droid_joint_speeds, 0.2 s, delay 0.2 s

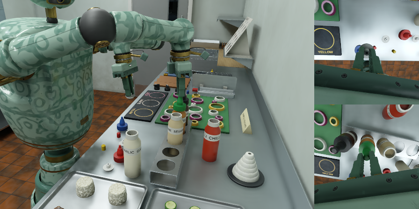R joints 119 -2 -112 64 -90 94 7, 540 32 1097, 7 3 -100, 41 -91 0, 15. L joints 98 25 -80 133 128 -120 -42, 332 57 1064, 18 -5 -98, -19 -98 1, 13. Torso joints 342. Base. Camera 648 -761 1387, -22 89 -39, 97 25 2

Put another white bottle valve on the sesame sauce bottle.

[0.00, -0.01, 0.00, 0.00, 0.00, 0.00, 0.01, 0.94, 0.00, 0.00, 0.00, 0.01, 0.00, 0.00, 0.01, 0.92, 0.000, 0.000, 0.000, 0.00]
